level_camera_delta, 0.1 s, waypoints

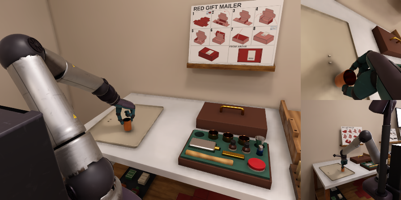R -145 456 847, -1 100 0, 83 0 55, 21, tips 15 21 124, 15 70 125, 6 44 68, -10 40 61, -21 40 55. Base. Camera 521, -3 39 92, 100 7 0

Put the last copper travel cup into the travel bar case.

R530453488500500500485t501511498i501489498m500500497r500501497l500500498 B500500500
